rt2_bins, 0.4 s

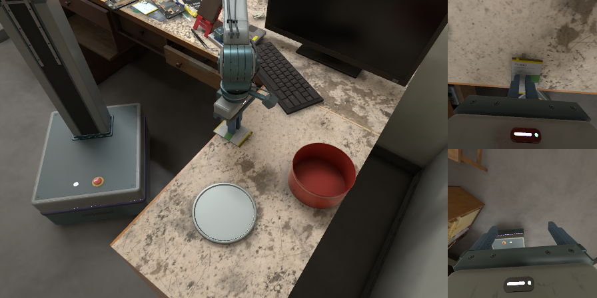R 723 -240 140, 0 0 -100, 0 -100 0, 110. L 387 577 16, 0 0 -100, 71 -71 0, 12. Camera 887 472 642, -57 9 -82, 15 99 1

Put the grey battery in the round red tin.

0 128 127 128 128 128 128 0 129 128 139 128 128 128 227
